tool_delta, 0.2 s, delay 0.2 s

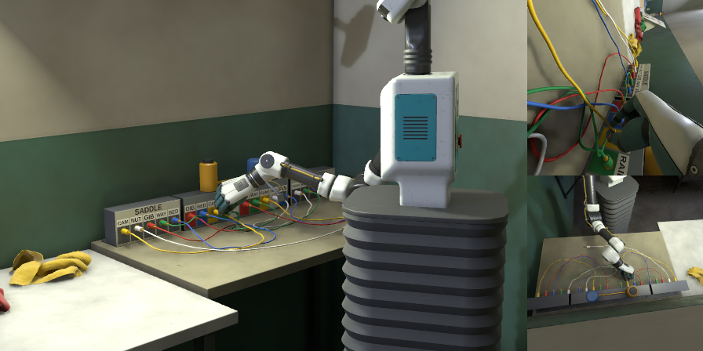R -133 571 2246, -47 73 50, -73 0 -68, 0, tips 15 36 124, 16 56 125, 6 44 74, -10 41 66, -21 39 59. Base. Camera 1442, 0 20 98, 100 1 0

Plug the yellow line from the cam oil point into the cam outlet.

R496499503t501511496i502489496m500500495r500500495l500500497 B500500500
